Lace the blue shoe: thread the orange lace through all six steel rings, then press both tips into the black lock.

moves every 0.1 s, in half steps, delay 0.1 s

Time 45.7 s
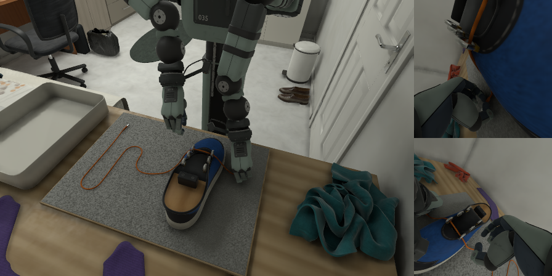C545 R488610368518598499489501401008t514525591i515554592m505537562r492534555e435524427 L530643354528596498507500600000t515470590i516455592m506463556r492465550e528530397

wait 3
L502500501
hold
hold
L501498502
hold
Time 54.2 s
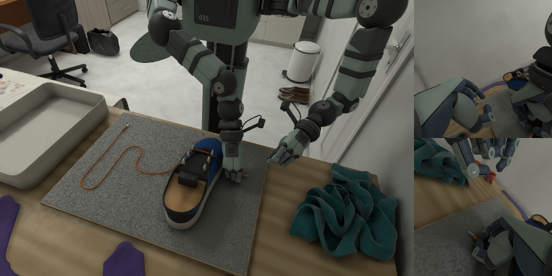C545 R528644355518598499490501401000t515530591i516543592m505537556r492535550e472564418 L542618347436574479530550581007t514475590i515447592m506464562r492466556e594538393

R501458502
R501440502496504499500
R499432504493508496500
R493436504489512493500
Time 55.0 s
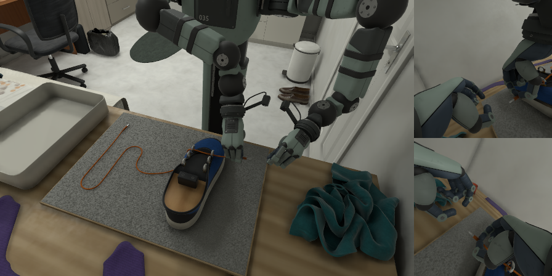C545 R526623354525595483475489404000t515530591i516543592m505537556r492535550e466553417 L542618347436574479530550581007t514475590i515447592m506464562r492466556e594538393

R488462505482520489500
R490474506487514493500
R493484502493508496500
hold
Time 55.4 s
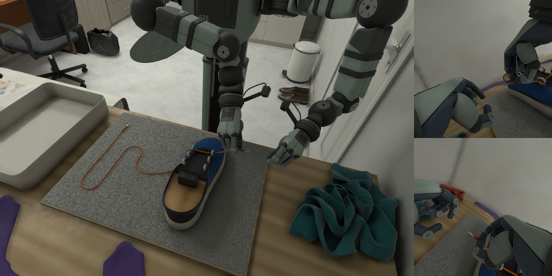C545 R524616354528591470462482409000t515530591i516543592m505537556r492535550e463552416 L542618347436574479530550581007t514475590i515447592m506464562r492466556e594538393

hold
R499498504
hold
R497494503
R488472507
R477448510
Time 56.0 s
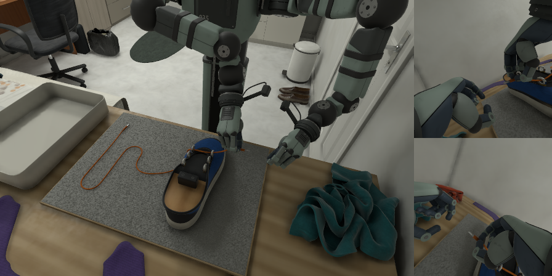C545 R524615354528591469461481410000t515530591i516543592m505537556r492535550e463552416 L542618347436574479530550581007t514475590i515447592m506464562r492466556e594538393

R459428514496502499500
R444416516492504500500i501497498
R430416515486504498500
R420422512482506499500t500503499m500500501e435440520
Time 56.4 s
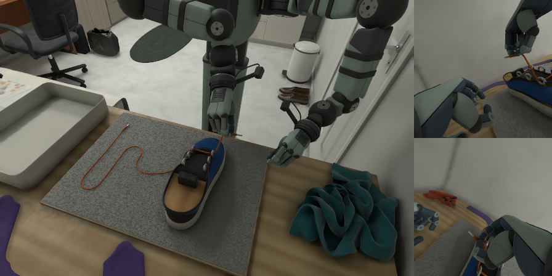C545 R516601356528590466460479411000t515530591i516544592m505537556r492535550e455544417 L542618347436574479530550581007t514475590i515447592m506464562r492466556e594538393

R415428509478506498500r500500501e439428528
R415430509478506498500e438436533
R415432511478506498500e433460534
R416432511478508498500e428474537
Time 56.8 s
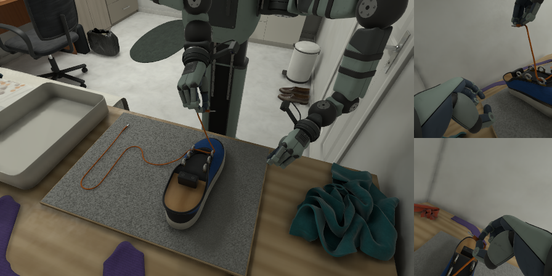C545 R498585357527583451456466417000t515530591i516544592m505537557r492535550e440530423 L542618347436574479530550581007t514475590i515447592m506464562r492466556e594538393

R416432511478508498500
R417432509476506498500
R415432509476506498500
R415430511478506498500
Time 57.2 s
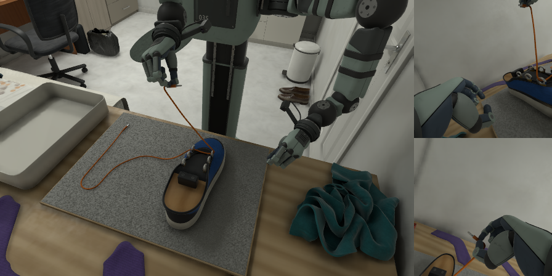C545 R480571358526573436451453426000t515530591i516544592m505537557r492535551e425525432 L542618347436574479530550581007t514475590i515447592m506464562r492466556e594538393

R415430511478506498500
R416432511478506498500e428508570
R417432509476506498500
R417432509476506498500
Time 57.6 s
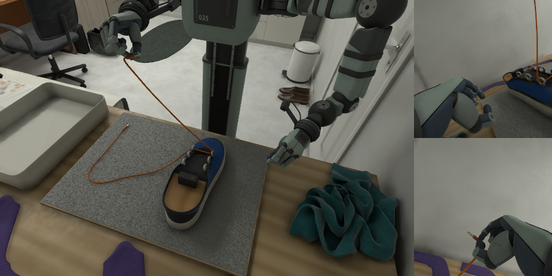C545 R464557358524562425448443436000t515530591i516544592m505537557r492535551e409524446 L542618347436574479530550581007t514475590i515447592m506464562r492466556e594538393

R415432509476508498500
R419432510478506498500
R419432510478506498500
R421434508475506500500
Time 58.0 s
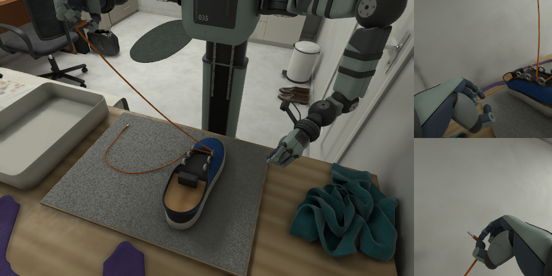C545 R443541359520546414443434451000t515530591i516544592m505537557r492535551e397526463 L542618347436574479530550581007t514475590i515447592m506464562r492466556e594538393

R436446506480504499500
R459466506488502499500
R487500503498498499500
R508534502509496498500
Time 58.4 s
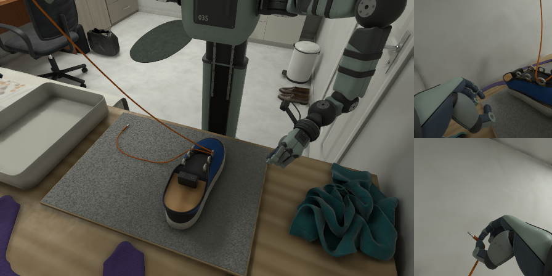C545 R429529360517534408441428463000t515530591i516544592m505537557r492535551e393529472 L541618347436574479530550581007t514475590i515447592m506464562r492466556e594538393

R520568501517492498500
R527586501523490498500e497518487 L498498501
R529594501526488496500 L485494502501500498500
R529596501526488496500 L470488503499500496500
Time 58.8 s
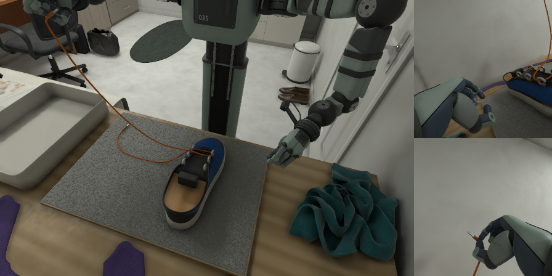C545 R432542360522544413443434452000t515530591i516544592m505537557r492535551e392532471 L541618347436574479530550581007t514475590i515447592m506464562r492466556e594538393

R527598501525488498500 L457480505500500492500
R527596501525488498500 L447476505501500490500
R527596501525488498500 L443476506499498489500
R527596501526488496500 L441476505499498489500
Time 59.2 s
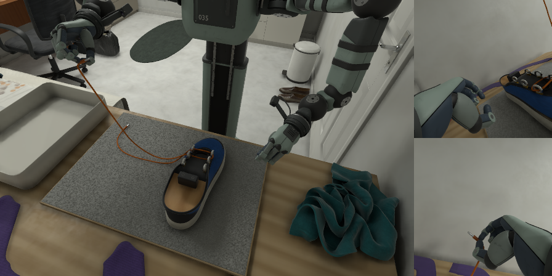C545 R439564360530559425447446435000t515530591i516544592m505537557r492535551e393534467 L533615348440577479533548581007t514475590i515447592m506464562r492466556e588532392

R529596501526488496500 L441476505499500489500
R527594501525488498500e512520464 L443476506499500489500
R527594499525488498500e512524462 L443476506501498490500
R529596499525488498500e515526458 L443478506501498490500
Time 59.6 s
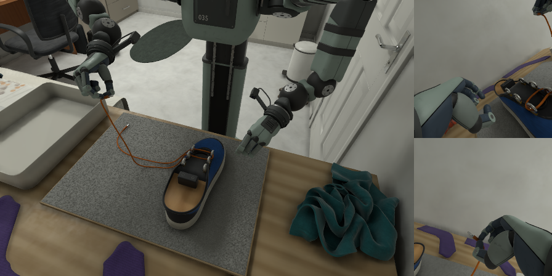C545 R444583360537570439451459423000t515530591i516544592m505537557r492535551e395538460 L522611348446581478536546581007t514475590i515447592m506464562r492466556e577524392

R535594499525488498500t501503498 L442486510500500492500
R544590497525490500500 L443494514500500494500
R559578495522492502500 L444500516
R574566492518494503500 L445506519
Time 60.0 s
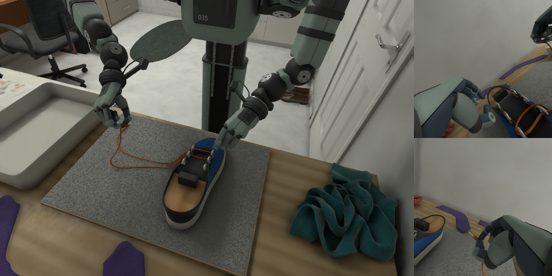C545 R453606360543581459459477412000t515530591i516544592m505537557r492535551e399542450 L508607349452585477538543582007t514475590i515447592m506464562r492466556e566517394

R585552491514496504500 L449518520
R591540491511496505500 L458528518
R585532491509498506500e566518439 L472538511
R572526492509498506500e558522451 L486538507
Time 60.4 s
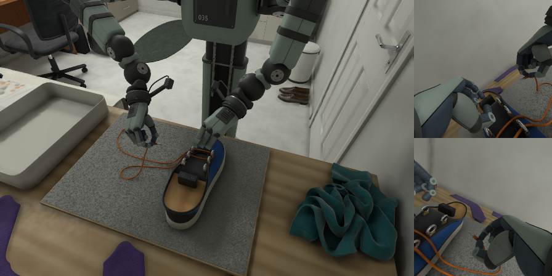C545 R470619359542586470463486408000t515530590i516544592m505537557r492535551e412545435 L496611353452585477538543582007t514475590i515447592m506464562r492466556e556519393

R555518496e547514463 L495530505
R538512497503500503500e536510474 L497520505
R518506501 L499510504
R508502502 L499504502
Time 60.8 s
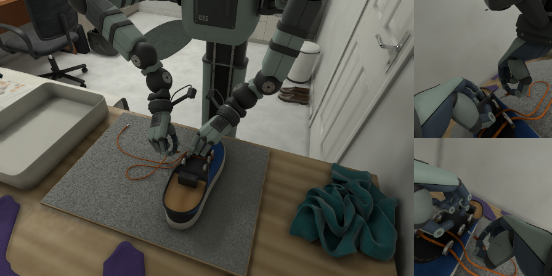C545 R483624358539588475464489407000t515530590i516544592m505537557r492535551e422548428 L494618354452585477538543582007t514475590i515447592m506464562r492466556e553525390

L499500502
L499500502
R501498502
hold
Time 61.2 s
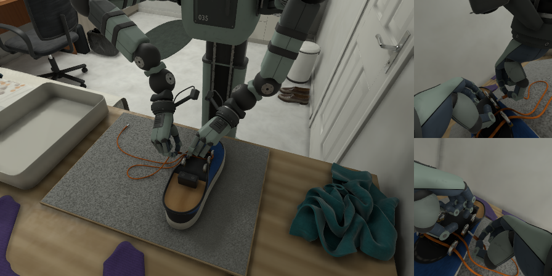C545 R484625358539589475464489407000t515530590i516544592m505537557r492535551e423549427 L494619354452585477538543582007t514475590i515447592m506464562r492466556e553526390

hold
hold
L503498503
R502498501
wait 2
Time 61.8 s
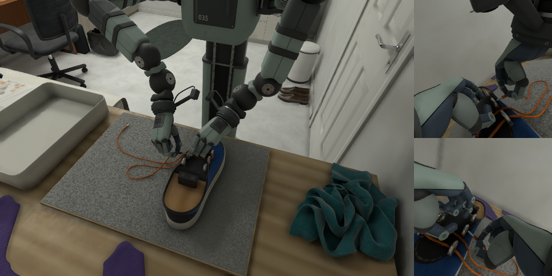C545 R484624357539589475464489407000t515530590i516544592m505537557r492535551e423549427 L494619354452585477538543582007t514475590i515447592m506464562r492466556e553526390

hold
R508498500 L498504499500502500500
R516496496 L496508499
R518496494 L496508499498502499500
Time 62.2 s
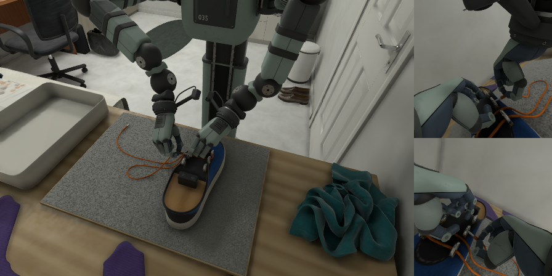C545 R485624357539588475465489407000t515530590i516544592m505537557r492535551e424549426 L494620353452585478539543581007t514475590i515447592m506464562r492466556e553527390

R517494496 L496506501498502499500
R517494498 L498504501500502500500
R513494497
R509496498 L499500502
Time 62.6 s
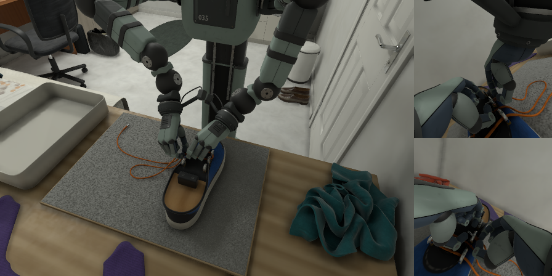C545 R488624356539589475465489407000t515530590i516544592m505537557r492535551e427549425 L493621353452585478540544581007t514475590i515447592m506464562r492466556e552528389

R506496500
hold
hold
hold
Lt500497500i500504500
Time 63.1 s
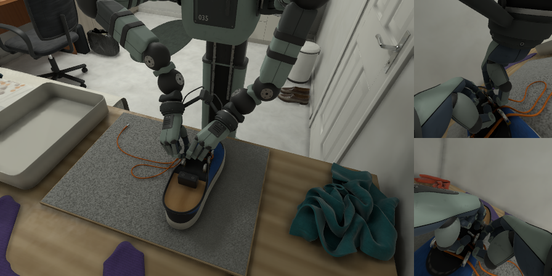C545 R490623355539589475464489407000t515530590i516544592m505537557r492535551e428549424 L493621353452585478540543581007t514475590i515447592m506464562r492466556e552529389

Lt500495500i500505500
Li500505500
Li501505500
Lt500498500i501505500
Lt500498500i501505499
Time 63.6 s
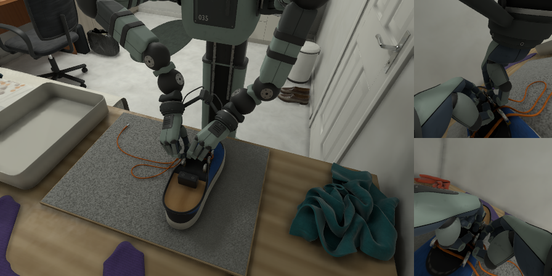C545 R490623355539589475464489407000t515530590i516544592m505537557r492535551e428549424 L493621353452585478540543581000t514471590i515452592m506464562r492466556e552529389

Lt500497500i500504499
Lt500496500
Lt500501500i500501500
Lt500499499i500502499m500500499r500500499
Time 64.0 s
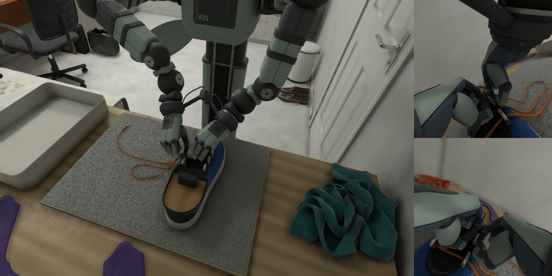C545 R490623355539589475464489407000t515530590i516544592m505537557r492535551e428549424 L493621353452585478540543581000t514468591i516456592m506464562r492466556e552529389

Lm500500497r500500497
Lt501497498i501503498
Lm500500497
Lm500500497r500500498
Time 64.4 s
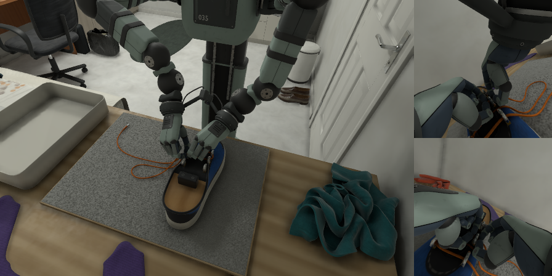C545 R490623355539589475464489407000t515530590i516544592m505537557r492535551e428549424 L493621353452585478540544581000t514469590i516457592m506463560r492466553e552529389

Lt500497499i500503499
Lr500499498
hold
hold
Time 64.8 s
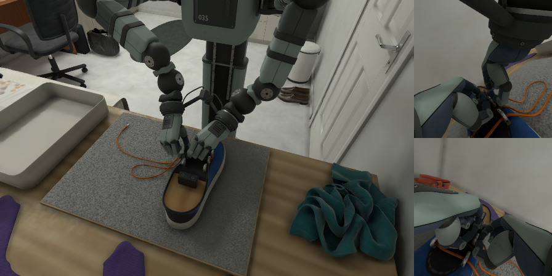C545 R490623355539589475464489407000t515530590i516544592m505537557r492535551e428549424 L493621353452585478540544581000t515469591i516457592m506463557r492466551e552529389

hold
hold
hold
hold
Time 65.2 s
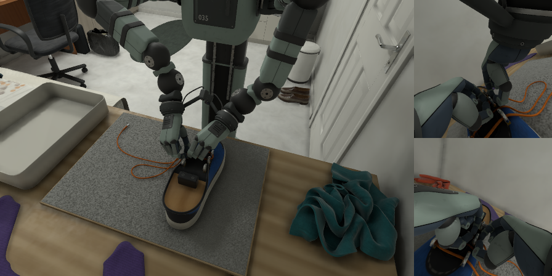C545 R490623355539589475464489407000t515530590i516544592m505537557r492535551e428549424 L493621353452585478540543581000t514469591i516457592m506464557r492465551e552529389

hold
Rt500502499i500498499
Rt500501500i500499500
Rt500499500i500501500
hold
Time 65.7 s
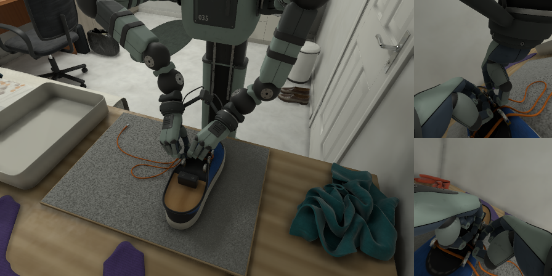C545 R490623355539589475464489407000t515530591i516544592m505537557r492535551e428549424 L493621353452585478540543581000t514469591i516457592m506464557r492465551e552529389

Rt500498500i500502500
Rt500497500i500504500m500500501r500500501
Rt500494500i499508500m500500503r500499503
Ri499508500m500500504
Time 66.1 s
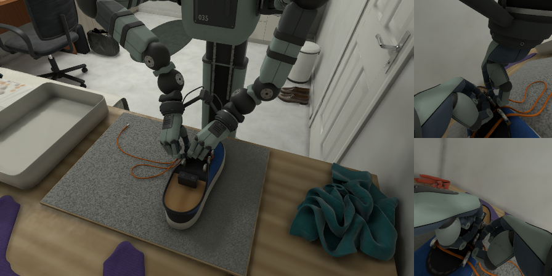C545 R490623355539589475464489407001t515528591i516546592m505537557r492535551e428549424 L493621353452585478540543581000t515469591i516457592m506464557r492465551e552529389

Rt500498500m500500504r500499503
Rt500501500r500500502
Ri499501499
Rr500500501
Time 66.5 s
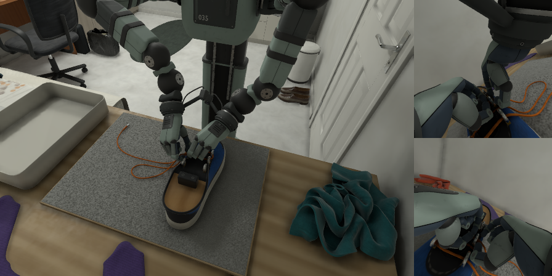C545 R490623355539589475464489407008t515525591i515554592m505537562r492534555e428549424 L493621353452585478540543581000t515469591i516457592m506464557r492465551e552529389

L501498502497500497500
L504496501494498492500
R499494502 L508492500489496487500
R499482504 L510490501484494481500
R503472503499500502500 L514488502482492481500
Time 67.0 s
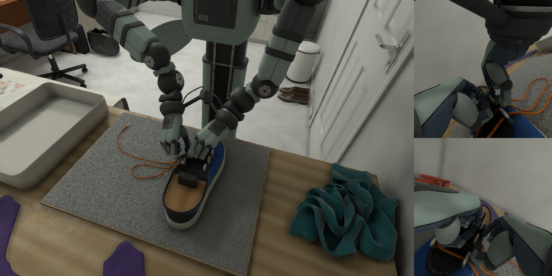C545 R490623355539589475464489407007t515525591i515554591m505537562r492534555e428548424 L494621352457586474541545579000t515469591i516457592m506464557r492465551e551527390

R510464501498500506500 L521484499481494485500
R523462498496500509500 L524482496486496492500
R536470497492500514500 L526484494490500506500
R539484494489500518500 L526488494495502517500
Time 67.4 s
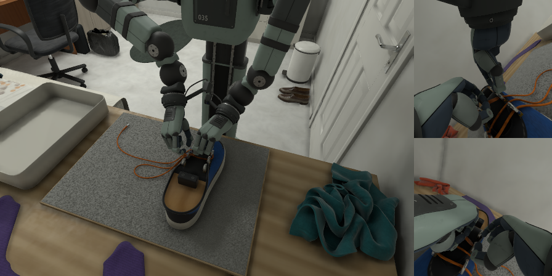C545 R492616355536589473465487407007t515525591i515554591m505537562r492534555e431544423 L498618351468586461543550575000t515469591i516457592m506464557r492465551e549523392

R534498490492500516500 L522492495500502525500
R523508491495500511500 L516494496502500525500
R511512497 L509496498502500517500
R502510501
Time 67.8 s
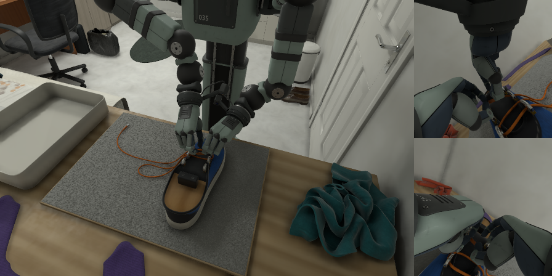C545 R499615353526591468467478408007t515525591i515554591m505537562r492534555e441543420 L503616350455580461536557574000t515469591i516457592m506463557r492465551e548529390

R498506501
L499498504499500502500
R499500504
L501498502
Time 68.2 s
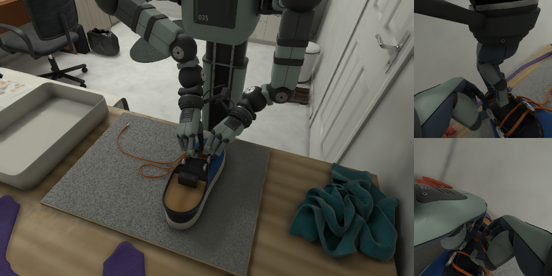C545 R499617352526591468467477408007t515525591i515554591m505537562r492534555e442544419 L503615350452578461534558574000t515469591i516457592m506463557r492465551e548530389

hold
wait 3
R499498502 L499500504
hold
Li501504498
